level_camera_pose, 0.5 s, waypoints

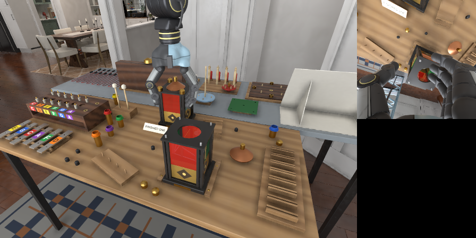R -26 276 577, 1 100 0, 100 -1 -3, 79, tips 0 -58 176, 30 45 178, 0 44 178, -30 45 178. Base. Camera 541, -2 53 85, 100 4 0
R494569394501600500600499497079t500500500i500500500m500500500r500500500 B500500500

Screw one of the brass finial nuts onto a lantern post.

R486571409501600500597499523045t500520500i500484500m500485500r500484500
